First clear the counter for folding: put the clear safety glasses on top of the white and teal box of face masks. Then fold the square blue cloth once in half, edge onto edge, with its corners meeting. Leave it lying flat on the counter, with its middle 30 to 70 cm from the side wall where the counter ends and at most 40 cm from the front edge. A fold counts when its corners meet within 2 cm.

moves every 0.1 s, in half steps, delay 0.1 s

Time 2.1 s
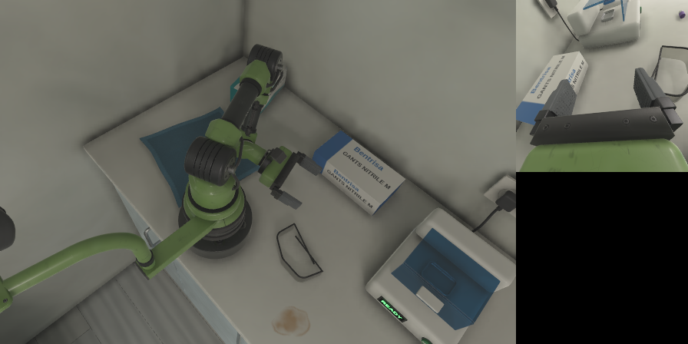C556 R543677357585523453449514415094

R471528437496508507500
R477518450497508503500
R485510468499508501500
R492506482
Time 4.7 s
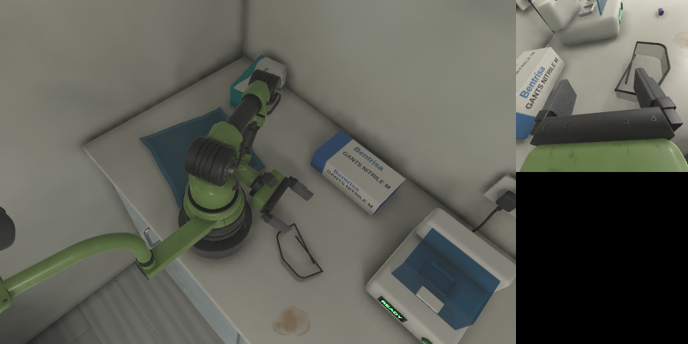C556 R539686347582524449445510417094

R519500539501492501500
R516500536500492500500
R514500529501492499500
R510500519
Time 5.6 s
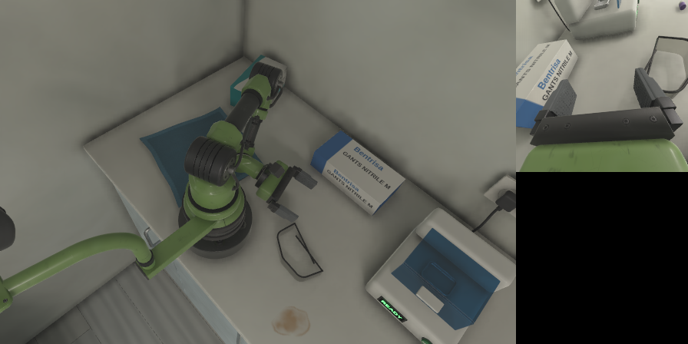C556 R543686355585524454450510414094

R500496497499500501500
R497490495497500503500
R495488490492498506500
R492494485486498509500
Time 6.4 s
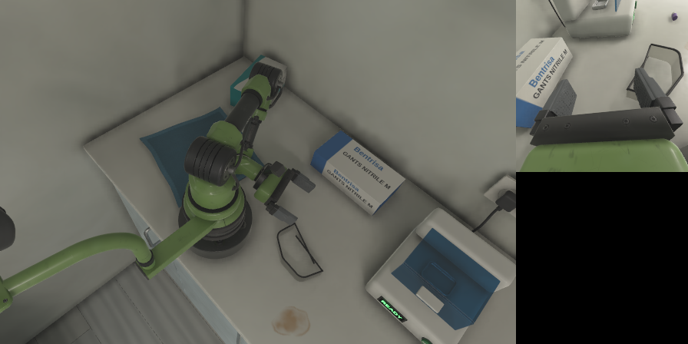C556 R541685352584526453452499412094

R487514475477496517500
R489516477481498515500
R490518481487498512500
R494520489492500506500
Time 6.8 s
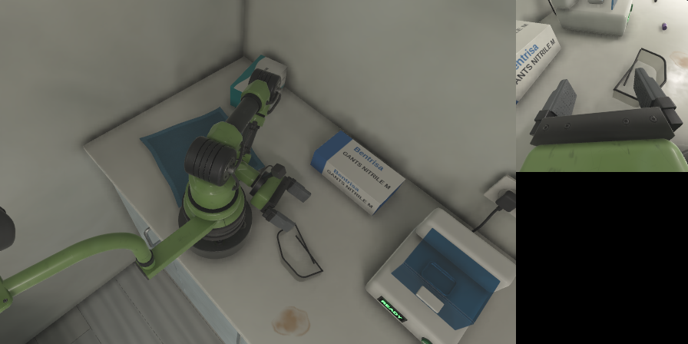C556 R539687348583528451455483413094

R495518493
hold
hold
hold
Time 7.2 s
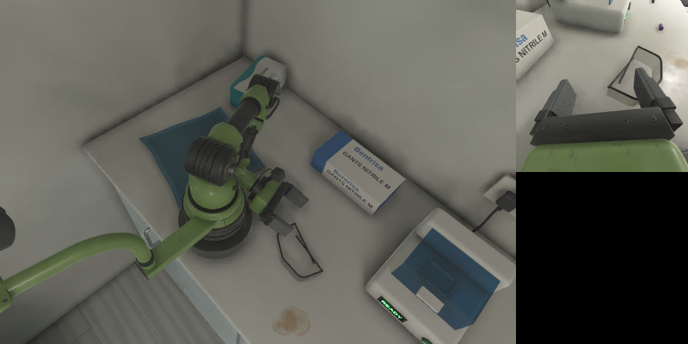C556 R538690346582528450455478413094

hold
R505504507503498500500
R508504515
R513502525503494500500
R515502532504494501500
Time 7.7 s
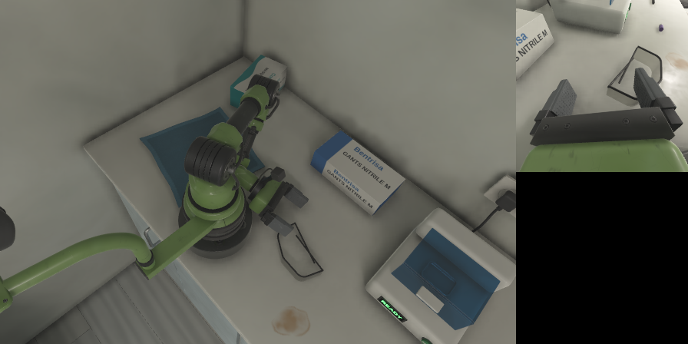C556 R538690347582528451456477413094

R515502532503492500500
R513502528
R510502519
hold
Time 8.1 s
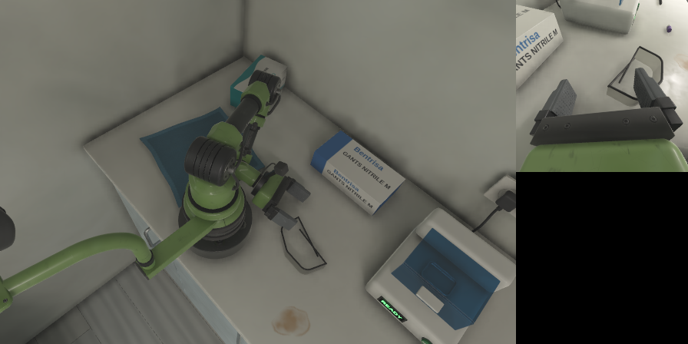C556 R540690351584528453459477412094

hold
hold
hold
R499502513506498502500
R496502526506500505500
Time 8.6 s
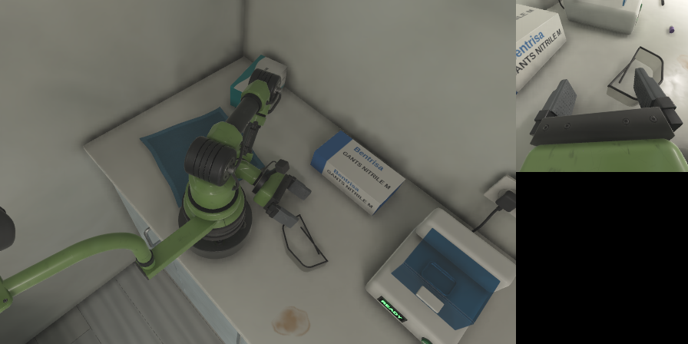C556 R541690352584528454459477412094

R490502542509500508500
R485504556509502511500
R480504568511502512500
R479504575511502515500
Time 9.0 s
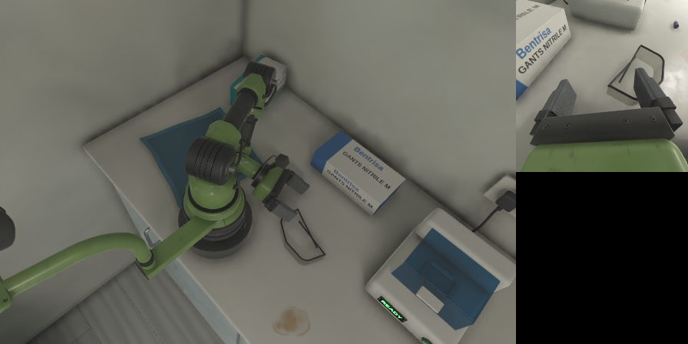C556 R539690357583532454460478411094

R476504578512502516500
R476502578511502515500
R476500578511502515500
R478500576511502515500
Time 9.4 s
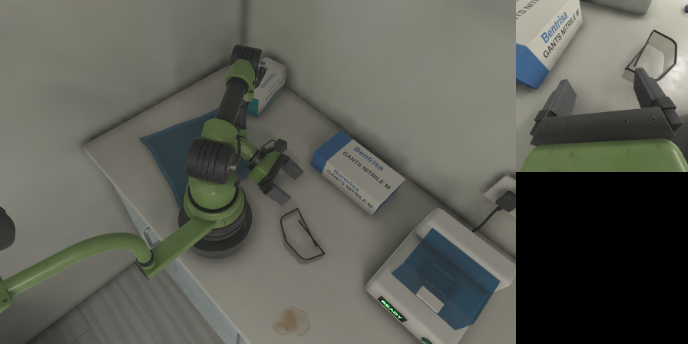C556 R536690369580541455460479411094

R477500574509502516500
R479502569508500515500
R482502559508500512500
R486500546506500508500
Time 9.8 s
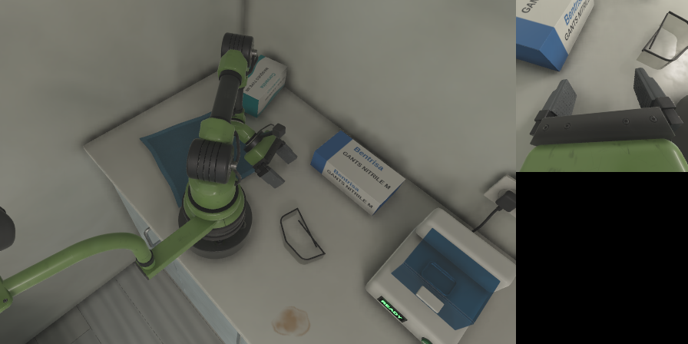C556 R532690381575550456461480410094

R490500529
R495500514502500504500
hold
hold
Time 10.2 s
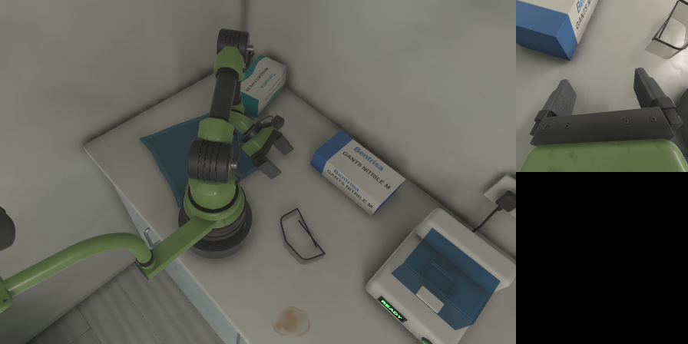C556 R530690387573553458462481410094

hold
R507492480498500496500
R513484458497498492500
R520478432494496486500
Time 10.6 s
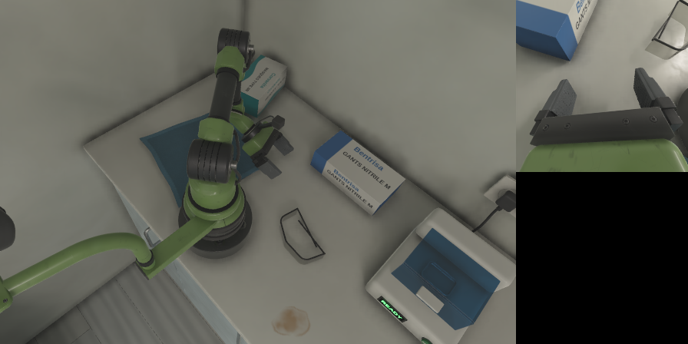C556 R531690386573553458462481410094

R525478415492494482500
R528486399492492479500
R532492389490492478500
R530498391490492478500
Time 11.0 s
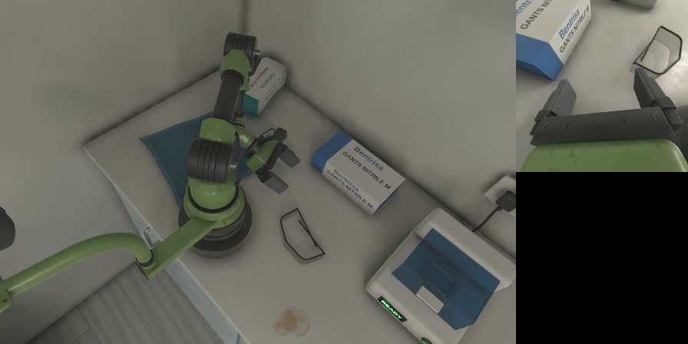C556 R535687372580544458463481409094

R527500398492494479500
R520506414493494483500
R516512431495496488500
R508518451
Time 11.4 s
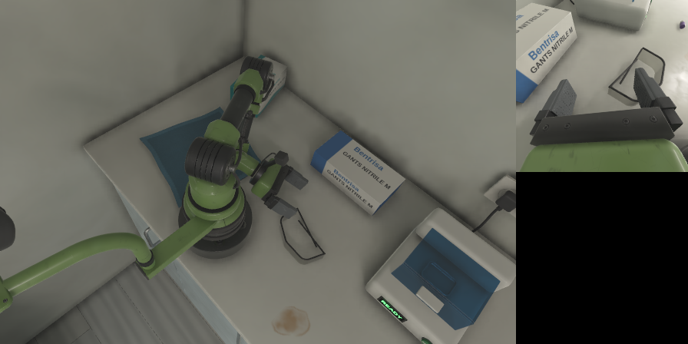C556 R539687356585533460464481409094

R502520470498500496500
hold
R500508494
hold
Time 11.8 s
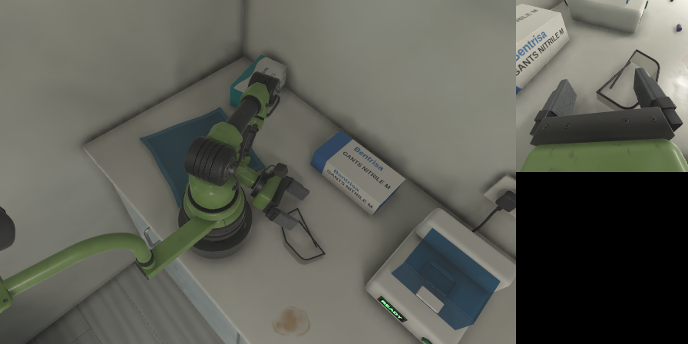C556 R540689351587530460464480409094

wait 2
R498506509
R495506517
R490504529
R488504538
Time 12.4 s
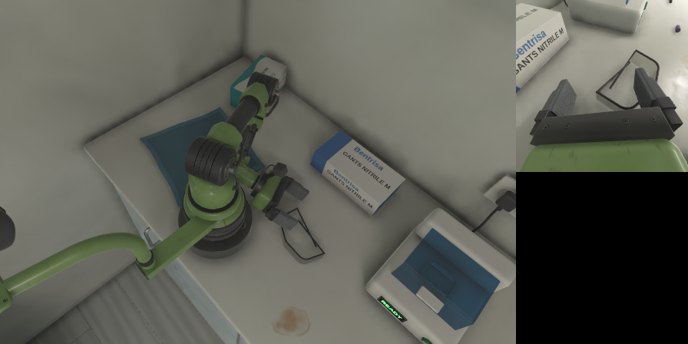C556 R540689351586529459464479409094

R486504546
R485504550
R483504552
R483504552
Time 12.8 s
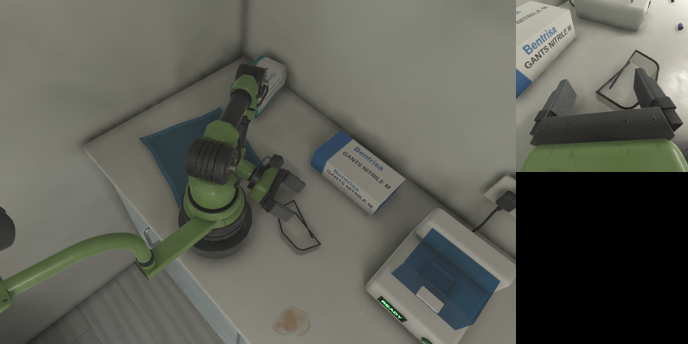C556 R538689358587529459464479409094

R482504553
R482504553
R482506553
R482504553
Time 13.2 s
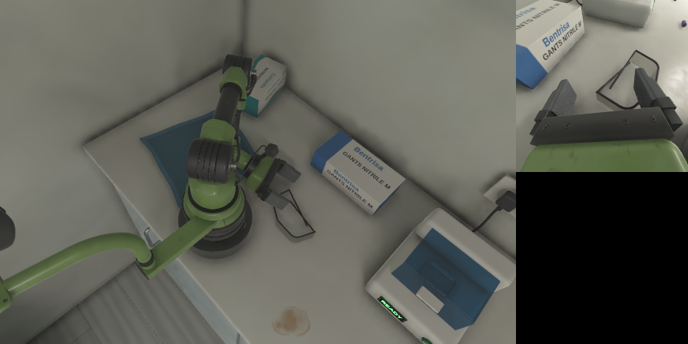C556 R535689365587529459464479409094

R482504553
R482504553
R483504552
R485506550
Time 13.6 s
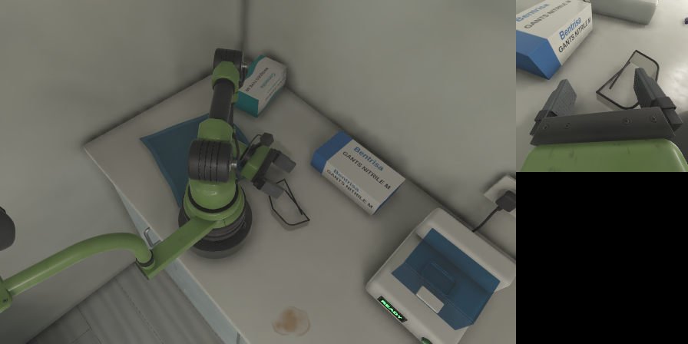C556 R532689373587529459464479409094

R486506546
R488504538
R490504526
hold
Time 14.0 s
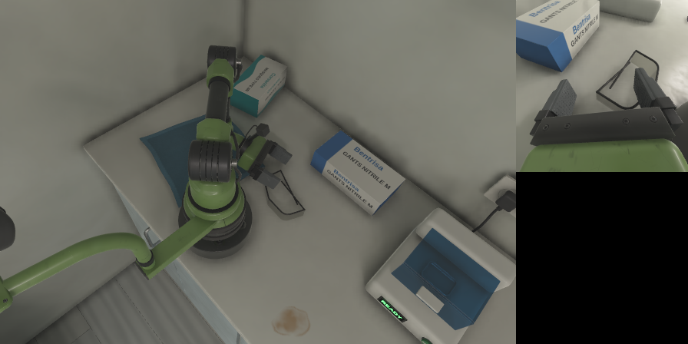C556 R530689380586529459464479409094

hold
hold
hold
R498488496510510504500
R497472489516524506500
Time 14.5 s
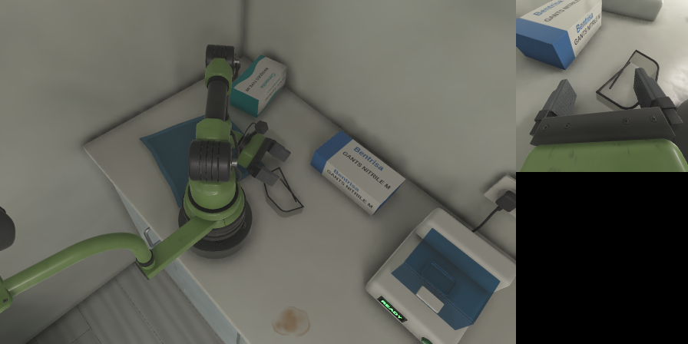C556 R529689382587529459464479409094

R493468478525540508500
R490476469530554511500
R487488464535566512500
R485496463539572513500
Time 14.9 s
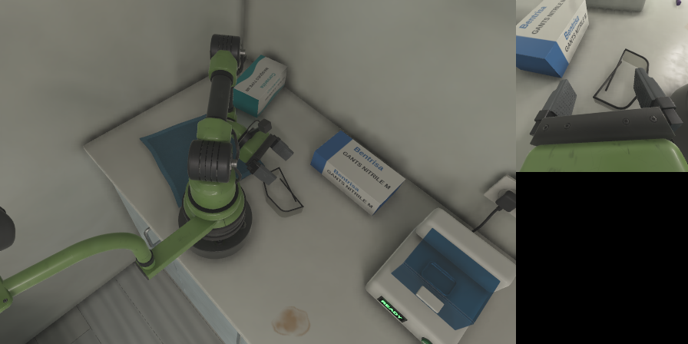C556 R529685379577538448449487415094

R484498464539572513500
R484500470536568513500
R487500475530556511500
R489500482523544507500
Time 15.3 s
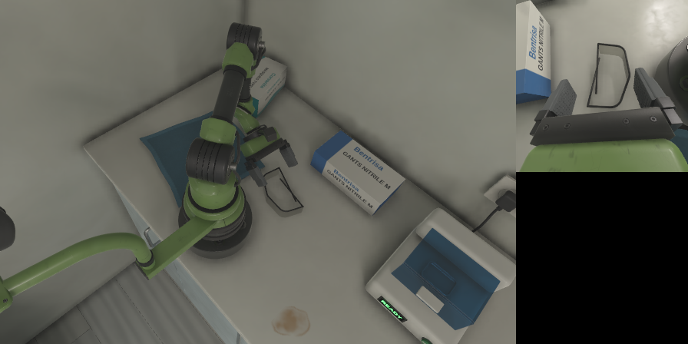C556 R526685373549555433420498440094

R494500489514528505500
hold
hold
hold
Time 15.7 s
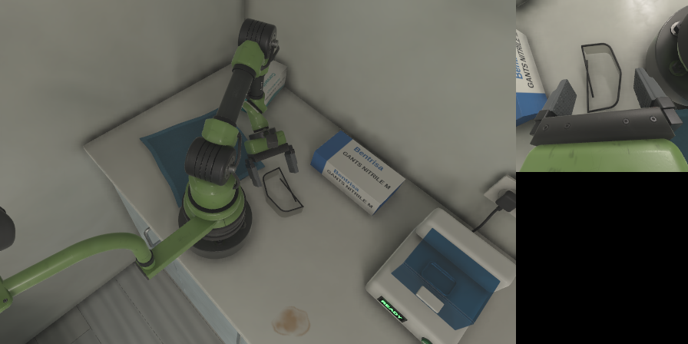C556 R525685370534564431410500456094

hold
R502522494
R505544488500502500500
R507558483
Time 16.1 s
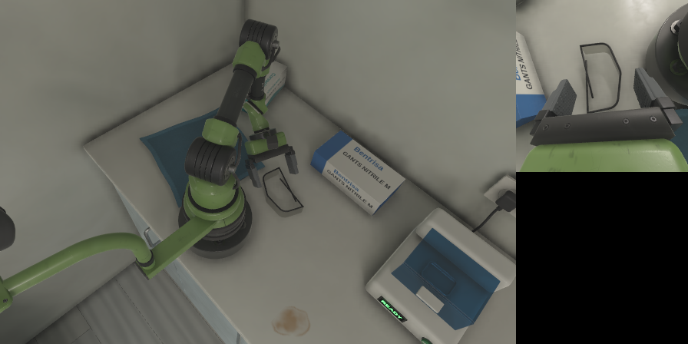C556 R525686370533564431410500457094

R508556485
R506540490500502500500
R502522494
hold
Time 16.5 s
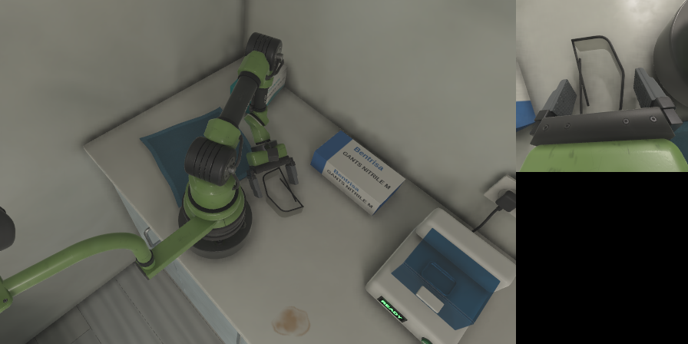C556 R526695368532564430409500458094

hold
hold
R500500500500500500470
hold
hold
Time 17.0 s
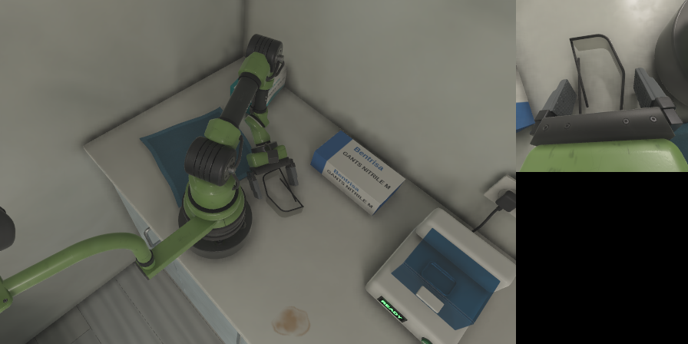C556 R526695368532564430409500458091

hold
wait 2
R502478504
R503454511501496499500
R507426531503486500500
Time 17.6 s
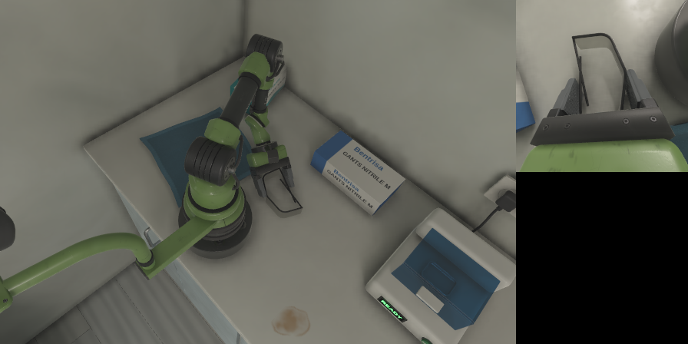C556 R526695368532564430409500458070

R513410554507472501500
R519408581510452504500
R523416603514434505500
R523432619516420506500
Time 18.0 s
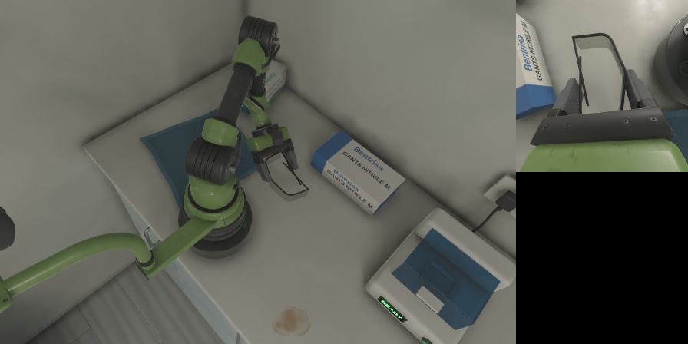C556 R528682375540567437415501447070

R522446629516412506500
R515460637516408503500
R508468638513408501500
R497472642511408499500
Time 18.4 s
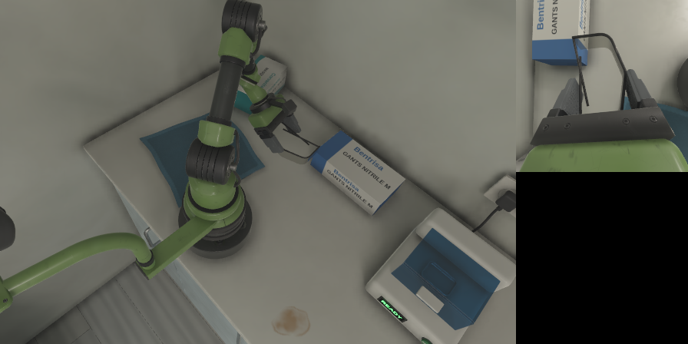C556 R532672395560573466447505415070

R489474642510408498500
R479476644510408495500
R470476642508408494500
R460478638505408491500
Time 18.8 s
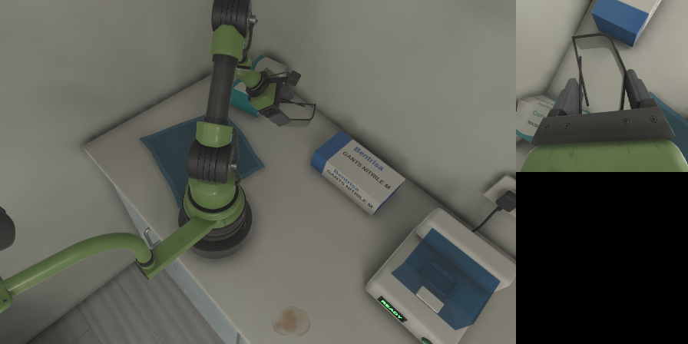C556 R531668417568573504495510401070

R453482635502408489500
R447488629501408487500
R442494622500408484500
R440504610498412482500
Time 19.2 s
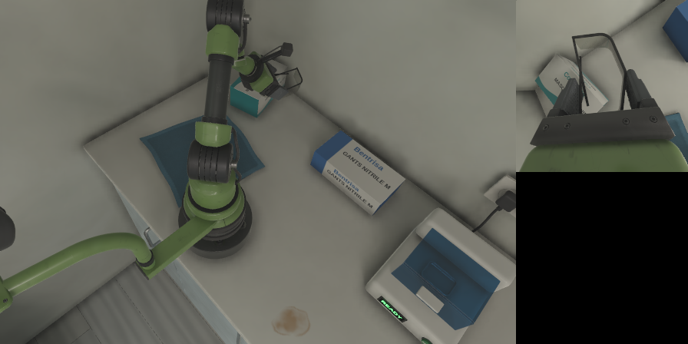C556 R524665439561569538544510411070

R442514596496420483500
R453528574496436486500
R466536550497454489500
R480530528498472493500
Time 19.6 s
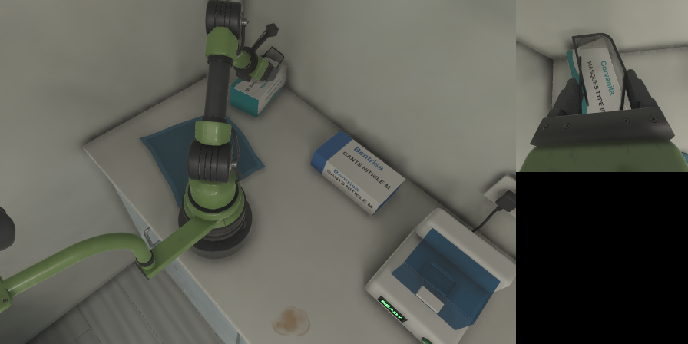C556 R515666455545565561579503439070

hold
R496508504
hold
hold
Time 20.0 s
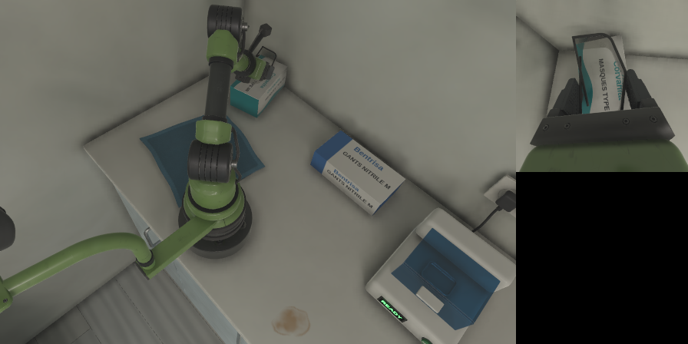C556 R513670458539564566586500449070

hold
R500512500
R500522500
R499528499
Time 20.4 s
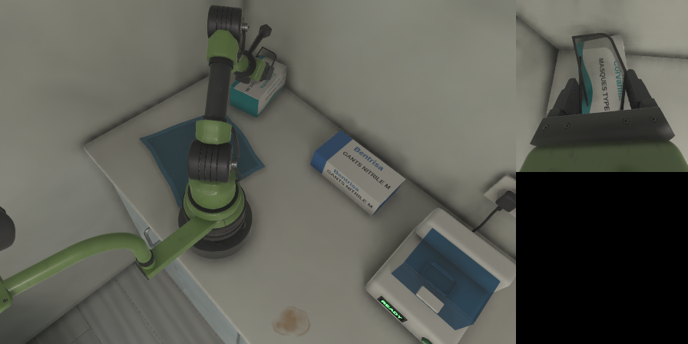C556 R513671458539564566586500449070

R499528499
hold
R500510500500500500524
R500504500
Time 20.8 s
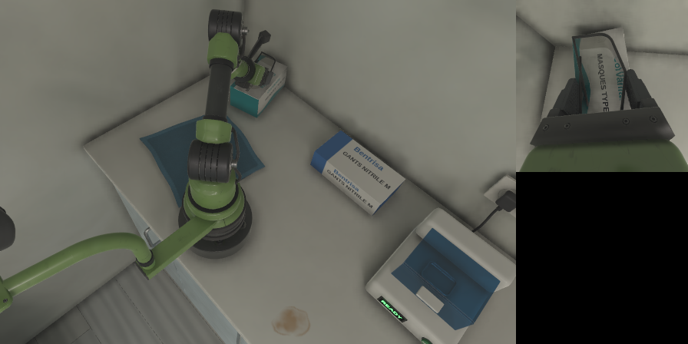C556 R513675458539564566586500449071

hold
hold
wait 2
R500474500
R500446500500502503500
